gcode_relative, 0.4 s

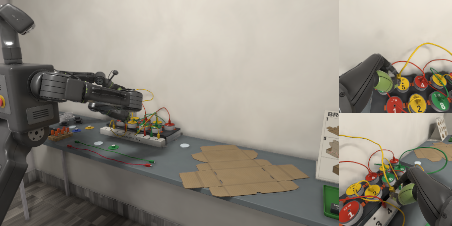R 554 -106 927, 67 20 -72, 38 -92 10, 1, tips 15 35 124, 16 57 126, 7 45 64, -10 43 56, -22 42 51. L 702 5 1000, 14 -55 -82, -98 -21 -2, 0, tips 14 -36 124, 16 -57 125, 7 -45 63, -10 -43 56, -22 -42 51. Base. Camera -522 -1027 1339, 83 49 -26, 51 -86 0

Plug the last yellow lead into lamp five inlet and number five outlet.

T1 G91 G1 X17.3 Y-7.8 Z-41.8 A5.8 B-4.9 C-11.7 S0.0
T1 M100 (thumb) -0.7 2.5 -0.3
T1 M100 (index) 0.6 -2.2 -0.1
T1 M100 (middle) 0.0 0.0 -1.1
T2 G91 G1 X20.8 Y-18.2 Z-63.5 A-5.6 B-0.8 C2.3 S0.0
T2 M100 (thumb) 0.6 -0.8 -1.0
